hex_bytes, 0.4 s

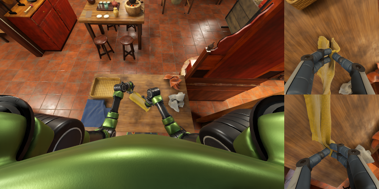R 82 854 289, 18 96 24, 57 -29 77, 0, tips 0 -12 143, 12 3 145, -12 2 145. L -104 853 426, 10 99 13, 59 -16 79, 1, tips 0 10 144, 12 -8 146, -12 -8 146. Base. Head 0 66. Camera 1811, 0 91 41, 100 0 0

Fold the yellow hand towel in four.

898A7D7C060A849756FFF80080080080080080080080080089B9D37496CB825754FFF800800800800800800800800800800800800800800
